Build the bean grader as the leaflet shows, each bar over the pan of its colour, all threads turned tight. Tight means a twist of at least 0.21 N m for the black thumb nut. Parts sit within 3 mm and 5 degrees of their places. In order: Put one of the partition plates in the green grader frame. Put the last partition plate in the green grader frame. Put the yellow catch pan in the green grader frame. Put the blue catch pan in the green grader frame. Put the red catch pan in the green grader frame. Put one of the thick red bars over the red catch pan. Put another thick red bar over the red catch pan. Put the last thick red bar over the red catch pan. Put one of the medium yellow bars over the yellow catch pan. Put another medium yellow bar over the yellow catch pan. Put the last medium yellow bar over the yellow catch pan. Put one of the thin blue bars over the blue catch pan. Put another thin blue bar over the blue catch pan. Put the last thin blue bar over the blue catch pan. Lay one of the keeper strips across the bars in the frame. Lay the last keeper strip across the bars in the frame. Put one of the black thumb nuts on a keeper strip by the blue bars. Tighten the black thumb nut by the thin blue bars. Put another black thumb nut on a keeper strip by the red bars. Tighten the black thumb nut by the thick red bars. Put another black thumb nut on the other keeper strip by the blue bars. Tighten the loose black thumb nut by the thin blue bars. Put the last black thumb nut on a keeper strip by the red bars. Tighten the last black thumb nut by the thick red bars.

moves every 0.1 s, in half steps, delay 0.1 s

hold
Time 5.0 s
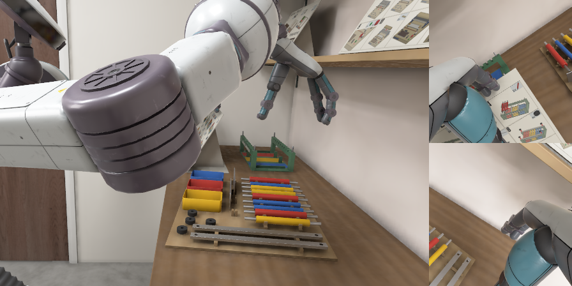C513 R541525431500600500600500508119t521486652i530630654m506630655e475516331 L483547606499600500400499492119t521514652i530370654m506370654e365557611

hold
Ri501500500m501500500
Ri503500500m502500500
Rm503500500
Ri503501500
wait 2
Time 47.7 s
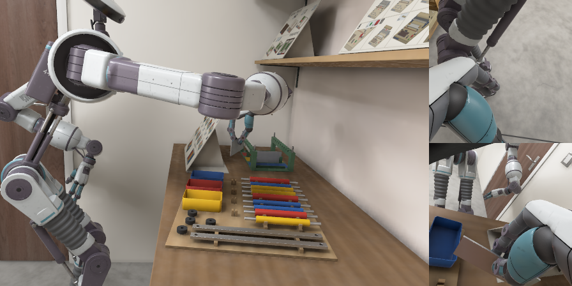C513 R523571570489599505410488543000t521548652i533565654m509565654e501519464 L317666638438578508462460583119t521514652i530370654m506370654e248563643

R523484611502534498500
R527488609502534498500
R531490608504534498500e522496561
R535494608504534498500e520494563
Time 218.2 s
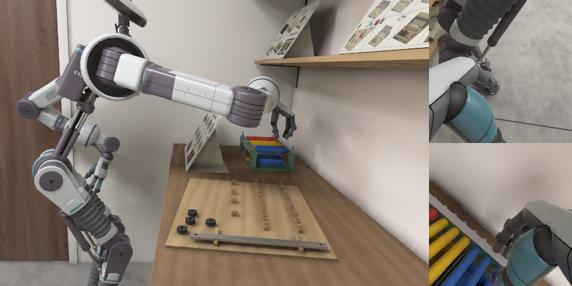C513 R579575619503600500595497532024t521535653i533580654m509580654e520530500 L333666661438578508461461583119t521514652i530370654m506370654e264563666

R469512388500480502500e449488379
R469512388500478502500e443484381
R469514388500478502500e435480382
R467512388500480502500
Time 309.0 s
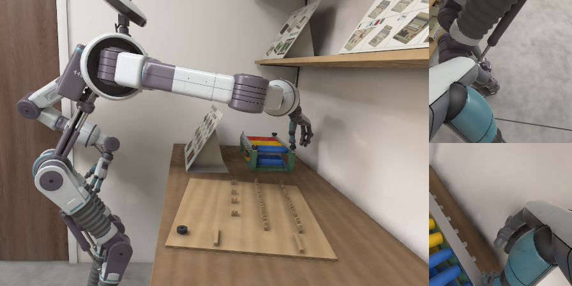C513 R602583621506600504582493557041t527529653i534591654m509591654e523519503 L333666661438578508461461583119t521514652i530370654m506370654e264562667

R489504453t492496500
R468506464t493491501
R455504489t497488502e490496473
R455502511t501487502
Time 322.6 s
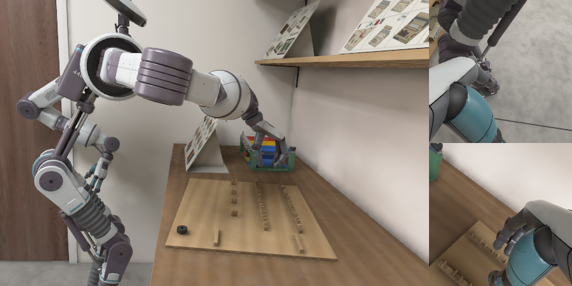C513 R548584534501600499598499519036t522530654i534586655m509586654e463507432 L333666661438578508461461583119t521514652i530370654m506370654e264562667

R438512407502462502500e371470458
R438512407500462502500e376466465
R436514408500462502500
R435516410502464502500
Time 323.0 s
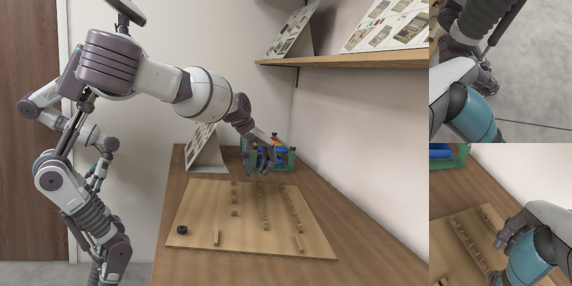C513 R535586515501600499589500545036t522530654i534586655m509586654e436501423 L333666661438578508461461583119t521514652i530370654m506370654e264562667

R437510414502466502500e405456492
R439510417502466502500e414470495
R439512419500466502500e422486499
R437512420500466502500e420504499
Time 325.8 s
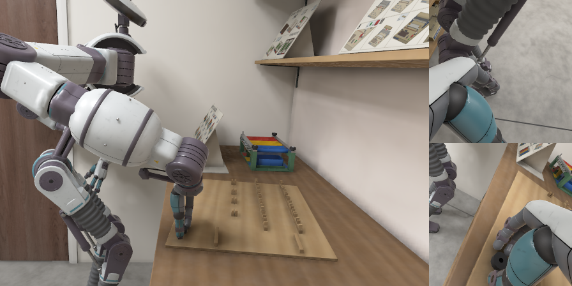C513 R479608450500600500505500600036t522530654i534586655m509586654e382506423 L333666661438578508461461583119t521514652i530370654m506370654e264562667

Rt500506500i500494500m500496501
Ri500494500m500492501
Rt500505500i500494500m500494500
Rt500505500i500495500m500494500
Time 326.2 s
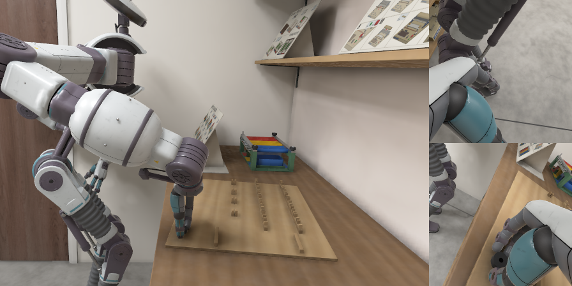C513 R479608450500600500505500600026t522535654i534581655m509581655e382506423 L333666661438578508461461583119t521514652i530370654m506370654e264562667

Rt500505498i499497499m500497498
Rt501513496i499494498m500494497
Rt501519494i498492497m499491496
R500496500t501514496i499494498m500493497
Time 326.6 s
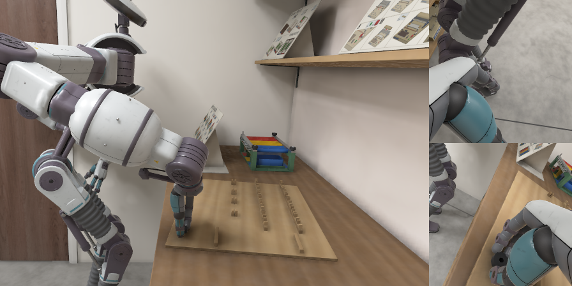C513 R479608450500600500505500600021t522537653i534578654m509579654e382506423 L333666661438578508461461583119t521514652i530370654m506370654e264562667

R502476506t501512497
R507456516t501512497
R517454545500498500500
R529462576500496500500m499493498e522492495
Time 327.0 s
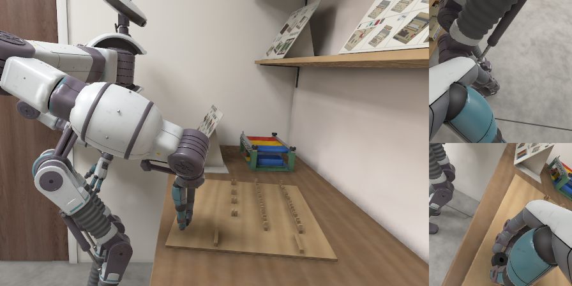C513 R480602452501600500505500600020t522538653i533577654m509579654e382505423 L333666661438578508461460583119t521514652i530370654m506370654e264562667

R540474598500494500500e544500491
R544484606500494500500e555500489
R544488608e568502490
R542488608502496500500t501513496m500493497e576504492
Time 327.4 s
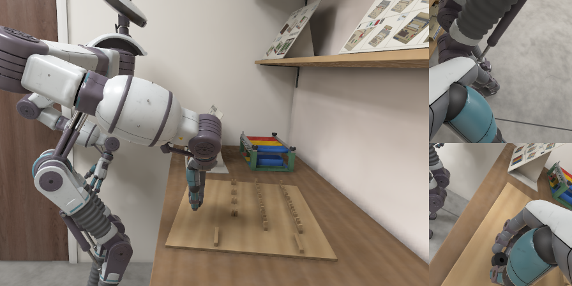C513 R488597473500600499501501600020t522538653i533577654m509579655e390503422 L333666661438578508461460583119t521514652i530370654m506370654e264563667

R542490608502494500500t501515496i499494498m500492497e578508491
R542488608502494498500t501516495i499493498m500491496
R542488608502494498500
R541488610502494500500
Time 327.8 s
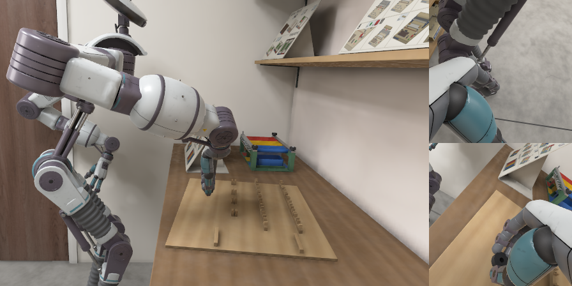C513 R498594498500600499497501600020t522538653i533577654m509579654e412504420 L333666661438578508461460583119t521514652i530370654m506370654e264563667

R541488610
R540488608502496500500t501517495e603510512
R538488608502494498500e603518518
R539488610502494498500
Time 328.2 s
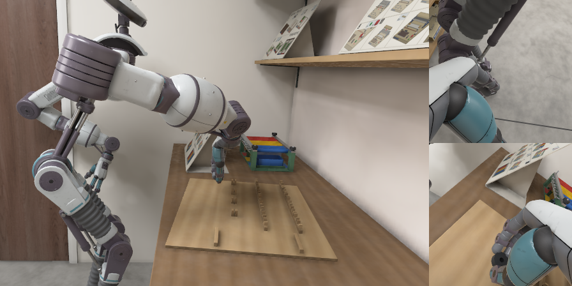C513 R505592518500600500494500600020t522538653i534577654m509579654e428505421 L333666661438578508461460583119t521514652i530370654m506370654e264563667

R537488610500494498500
R537486610
R537488610502496500500
R535488610502494500500
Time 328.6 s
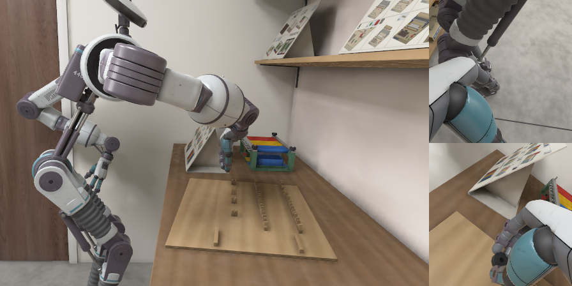C513 R513590541500600499490501600020t522538653i534577654m509579654e452508427 L333666661437578508461460583119t521514652i530370654m506370654e264563667

R535488610502494498500t501514496i499494498m499492497
R535488610502494498500t501516496i499493498m499491497
R533488612e604500570
R531488612500496500500t501517495
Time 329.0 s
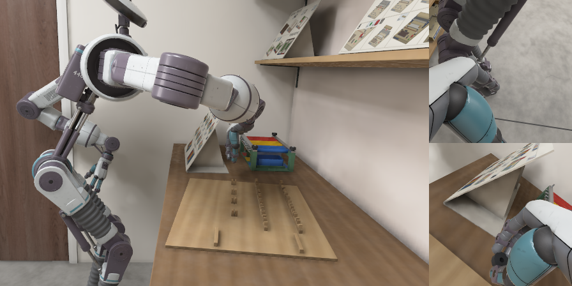C513 R521587567500600500486500599020t522538653i534577654m509579654e481510443 L333666661437578508461460583119t521514652i530370654m506370654e264563667

R531486612500494498500
R527490611502494498500
R527488613502494498500t501515496
R525486613
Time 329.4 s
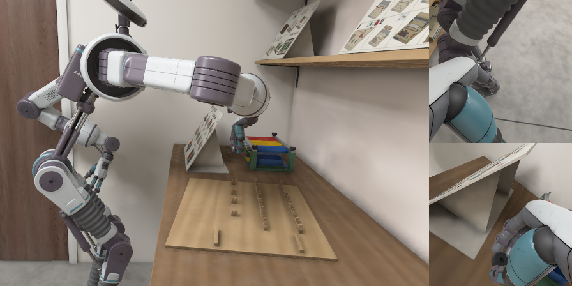C513 R526585588500600500482500598019t521538653i534577654m509579655e496510456 L333666661437578508461460583119t521514652i530370654m506370654e264563667

R525486613502496500500t501512497i499495499m500493497e572496594
R523488613502494500500t501513496i499494498m500492497e566492596
R521488613502494498500t501514496e562492604
R519488615500494498500
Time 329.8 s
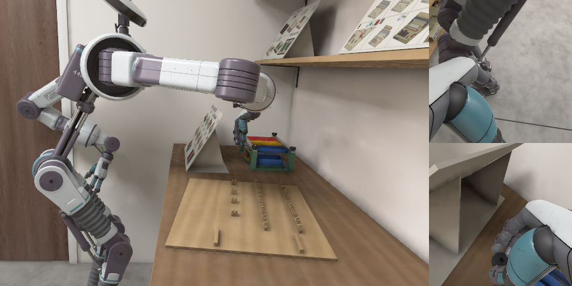C513 R531582612499600500478499598020t521538653i533577654m509579655e512510477 L333666661438578508461460583119t521514652i530370654m506370654e264562667

R517486615
R515486615502496498500t501512497i499495499m500493497e542498604
R515488613502494498500t501514496i499494499m500492497e536496606
R515486613502494498500t501515496e533496610
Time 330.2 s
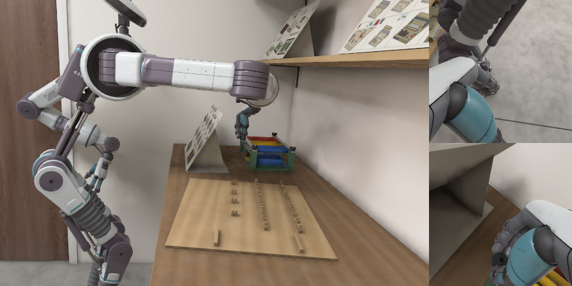C513 R534580636499600500474500597020t521538653i534577654m509579655e523509500 L333666661437578508461460583119t521514652i530370654m506370654e264563667

R513486613502496498500e527498611
R513488613502496500500t501514496i499494498m499492497e521502611
R513486615502494500500e515500615
R513490615500494498500
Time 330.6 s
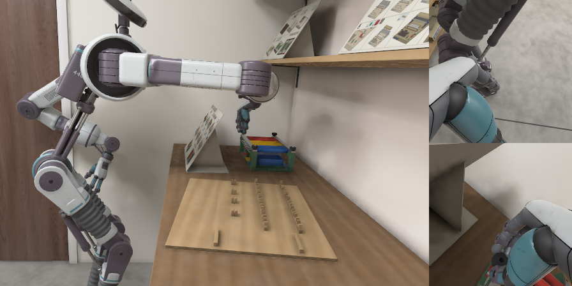C513 R538577663499600501470499595020t521538653i533577654m509579655e529509529 L333666661437578508461460583119t521514652i530370654m506370654e264563667

R513488615500496498500
R512490609502496498500e497504612
R511506589502496498500
R508522564
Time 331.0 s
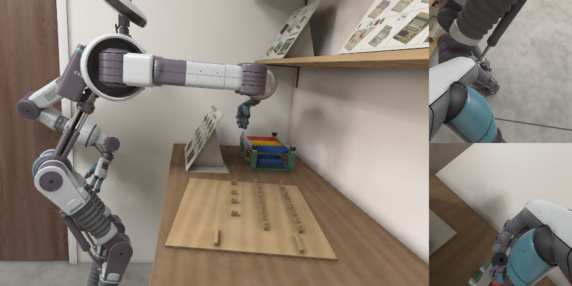C513 R540575683499600500467499594020t521538653i533577654m509579655e529510548 L333666661438578508461460583119t521514652i530370654m506370654e264563667

R504524532
R505510510502500498500
hold
R500500496t501509498i500497499m500494498
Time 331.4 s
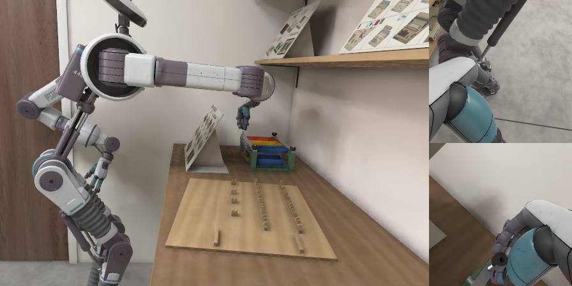C513 R541578690499600501466499594020t521538653i533577654m509579655e528513558 L333666661438578508461461583119t521514652i530370654m506370654e264563667

hold
R500504500
R500506498
R500508498502500500500
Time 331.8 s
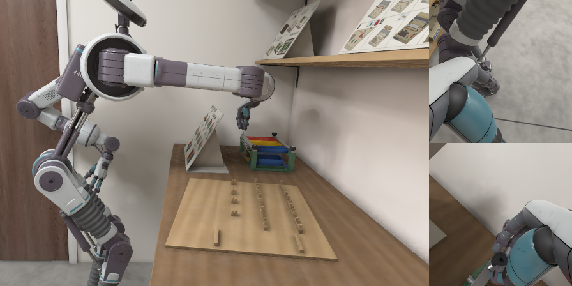C513 R541579690500600501466499594020t522537653i534577654m509579655e528513557 L333666661438578508461461583119t521514652i530370654m506370654e264563667

R500506496
R500508498
R500508500
R500510500
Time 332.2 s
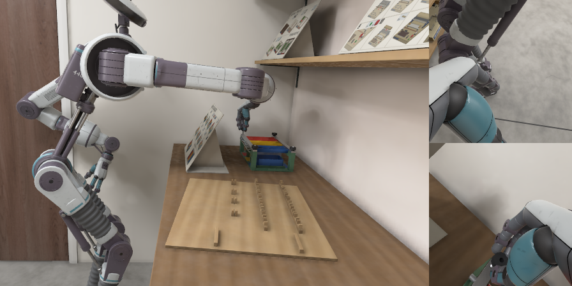C513 R541580689500600502466498594020t522537653i534577654m509579655e528514557 L333666661438578508461460583119t521514652i530370654m506370654e264563667

R500510500
hold
hold
R500500500
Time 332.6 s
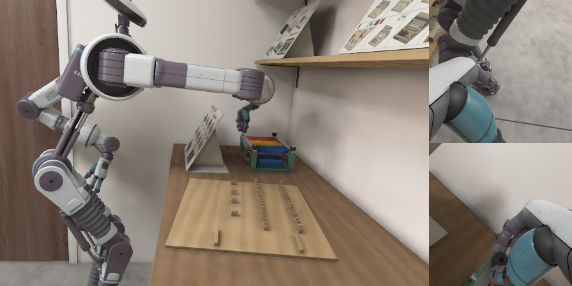C513 R541582689500600502466498594020t522537653i534577654m509579655e528515557 L333666661438578508461461583119t521514652i530370654m506370654e264563667

hold
R500502500
R500504500
R500508500
R500510500
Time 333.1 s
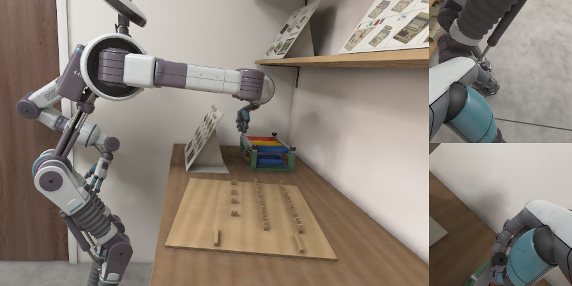C513 R541582689500600502466498594020t522537653i534577654m509579655e528515557 L333666661438578508461461583119t521514652i530370654m506370654e264563667

R500510500
R500506500
Re500494500
hold
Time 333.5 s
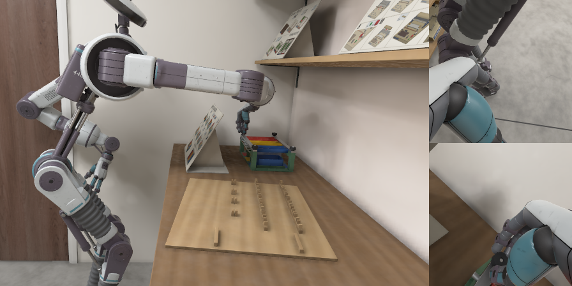C513 R541584689500600502466498594020t522537653i534577654m509579655e528516557 L333666661438578508461461583119t521514652i530370654m506370654e264562667

Ri499496499
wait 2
Rt500505499i500498500m500497499
Rt501500500i501500500m500499500
Rt500499500i500501500m500501500
hold
Rt500499500i499501500m500501500
Rt500499500i500501500m500501500
Rt500495500i500506500m500505500
Rt500492500i500510500m500509499
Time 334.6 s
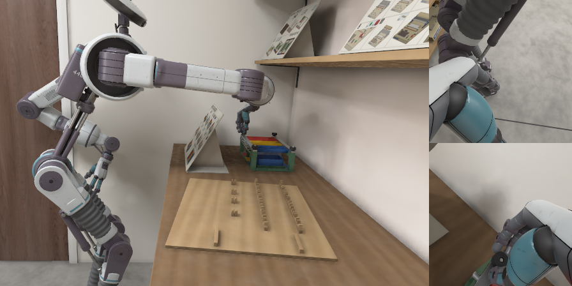C513 R541584689500600502466498594025t522535653i534580655m509581655e528516557 L333666661438578508461461583119t521514652i530370654m506370654e264562667

Rt500491500i500510500m500510499
Rm500506500
hold
hold
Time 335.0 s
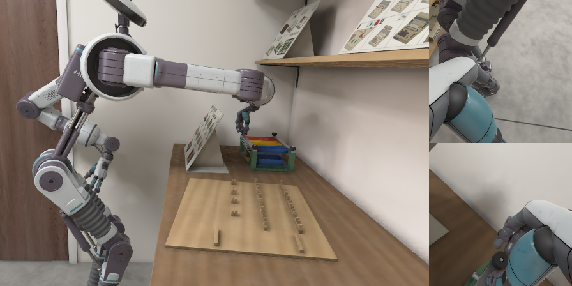C513 R541584689500600502466498594043t522527653i534590655m509591654e528516557 L333666661438578508461461583119t521514652i530370654m506370654e264562667

R500500502504500502500t500499500
R500500506510500503500
R500500506510500503500
hold
